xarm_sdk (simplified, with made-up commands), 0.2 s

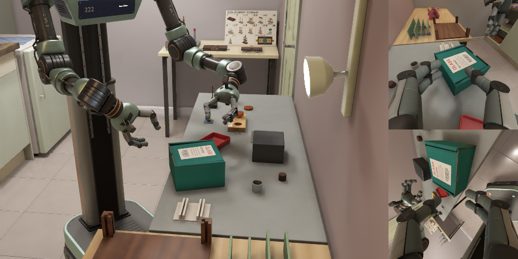R 559 -109 978, 1 71 -70, -25 -68 -69, 45, tips 0 -32 145, 12 30 146, -12 31 146. L 577 151 975, 45 -79 -42, -87 -50 0, 44, tips 0 31 145, 12 -31 147, -12 -30 147. Base. Camera 1620 -735 1521, -73 55 -40, 61 79 -1
right.set_servo_cartesian([558.7, -108.9, 978.4, -135.3, 10.1, -10.4])
right.set_gripper_position(305)
right.move_thumb(0.0, -31.7, 145.3)
right.move_index(11.5, 30.3, 146.4)
right.move_middle(-11.5, 30.8, 146.1)
left.set_servo_cartesian([577.1, 151.1, 975.1, 179.9, -65.3, -60.0])
left.set_gripper_position(300)
left.move_thumb(0.0, 31.3, 145.4)
left.move_index(11.5, -30.5, 146.9)
left.move_middle(-11.5, -30.0, 146.7)
base.move(0.0, 0.0, 0.0)

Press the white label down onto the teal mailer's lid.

finish()
